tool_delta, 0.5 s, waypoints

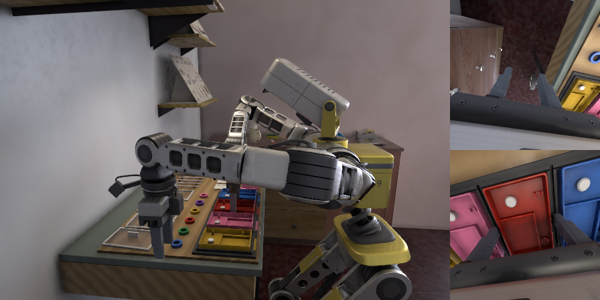R 28 432 975, 0 100 0, 15 0 99, 100. L -137 341 554, 1 100 0, 15 0 99, 46. Base. Camera 479, 0 24 97, 100 2 0

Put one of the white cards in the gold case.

R525571462500500500463 L500500500 B500500500
